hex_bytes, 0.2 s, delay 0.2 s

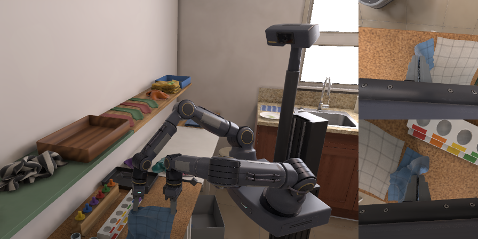R -188 776 999, -14 98 -13, -21 10 97, 2. L -14 758 956, -1 99 -17, -27 -16 -95, 2. Base. Camera 1670, 0 33 94, 100 -1 0

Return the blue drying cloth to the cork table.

78F8E587B8AB7F084AFFF8006C889075680A7FCFEE800800800
